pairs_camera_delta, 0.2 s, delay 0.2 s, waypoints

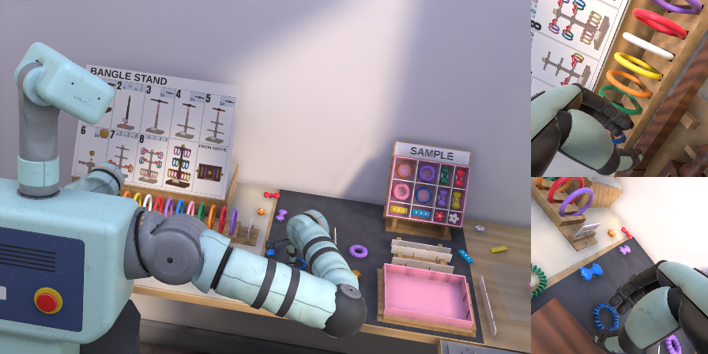R 62 190 1601, -9 78 62, 1 -62 78, 28, tips 13 16 104, 17 57 105, 3 57 105. L -408 88 1673, -41 71 57, -16 56 -81, 25, tips 13 -20 104, 18 -58 106, 4 -59 105. Base. Camera 1801, 9 -84 -53

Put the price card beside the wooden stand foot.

R: position x=-52 y=-70 z=+53 rotation rx=+3.7 ry=-15.1 rz=-8.8 grip=-11 thumb thumb_x=+0 thumb_y=+9 thumb_z=-1 index index_x=+0 index_y=-3 index_z=+0 middle middle_x=+0 middle_y=-2 middle_z=-1 | L: position x=+0 y=+0 z=+1 grip=+1 thumb thumb_x=+0 thumb_y=+0 thumb_z=+0 index index_x=+0 index_y=-1 index_z=+0 middle middle_x=+0 middle_y=+0 middle_z=+0 | base forward=-1 left=+0 turn_left=+0.0
